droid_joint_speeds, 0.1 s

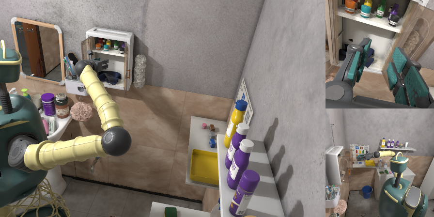R joints 130 46 97 128 72 50 64, 575 46 1466, 71 65 -26, 68 -73 1, 40. Torso joints 630. Base. Camera 14 -1268 2110, 52 65 -55, 82 -57 11

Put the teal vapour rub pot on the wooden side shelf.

[0.00, -0.34, 0.00, -0.25, 0.00, -0.14, -0.02, 0.64, 0.000, 0.000, 0.000, 0.00]
